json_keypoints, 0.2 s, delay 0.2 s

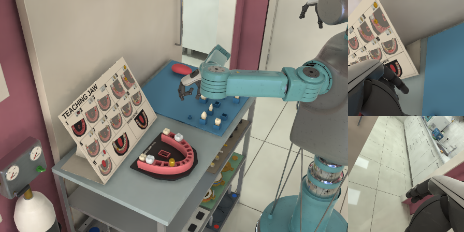R 399 -330 271, 0 0 -100, 98 -20 0, 96, tips 15 -12 123, 21 106 124, 4 106 125. L 498 343 114, 0 0 -100, -56 -83 0, 30, tips 15 -16 125, 15 -78 125, 7 -44 74. Base. Camera -481 1337 1133, 57 -53 -63, -68 -74 1
{"right": {"points": [399.5, -329.6, 391.3, 342.5, -318.3, 271.4, 456.2, -341.2, 271.3], "thumb": [15.0, -12.0, 123.1], "index": [21.2, 105.6, 124.3], "middle": [4.1, 106.3, 125.3]}, "left": {"points": [497.8, 342.5, 233.6, 483.8, 322.2, 113.6, 511.3, 363.4, 113.6], "thumb": [15.2, -16.1, 124.6], "index": [15.1, -77.7, 125.2], "middle": [6.6, -43.7, 73.6]}, "base": [0.0, 0.0, 0.000]}

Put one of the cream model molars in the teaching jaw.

{"right": {"points": [400.3, -329.7, 391.7, 343.3, -318.3, 271.8, 457.0, -341.2, 271.7]}, "left": {"points": [515.3, 285.5, 233.6, 496.6, 269.9, 113.5, 535.1, 301.3, 113.7], "thumb": [14.8, -16.7, 124.6], "index": [15.2, -77.6, 126.0], "middle": [6.6, -43.7, 73.5]}, "base": [0.1, 0.0, 0.000]}
